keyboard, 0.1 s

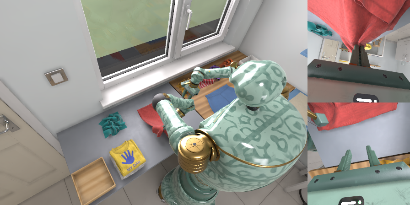R 271 903 746, -21 97 -14, -55 0 84, 41. L 114 936 524, -68 58 -45, 56 0 -83, 3. Base. Camera 1049, 4 79 61, 100 -5 0

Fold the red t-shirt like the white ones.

L> x3
